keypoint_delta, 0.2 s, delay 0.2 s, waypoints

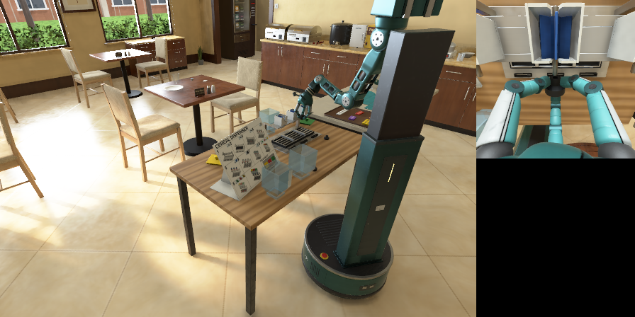R 399 687 1689, -9 99 10, 97 6 22, 17, tips 0 -18 152, 14 8 152, -14 8 152. Base. Camera 1613, -1 51 86, 100 2 0

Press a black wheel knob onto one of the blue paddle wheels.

R491499507520503497492501491t499515493i479494489m524487484 B500500500
